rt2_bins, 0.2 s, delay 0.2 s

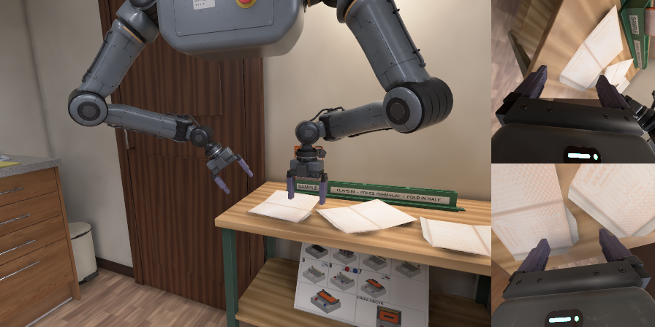R 165 -163 870, 0 0 -100, -30 -95 0, 94. L 215 80 897, 16 -55 -82, 22 -79 58, 94. Base. Camera -692 -223 1164, 94 28 -21, 28 -96 -3

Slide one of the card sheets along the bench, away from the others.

0 129 129 122 128 128 128 109 128 128 128 128 128 128 0 128 128 128
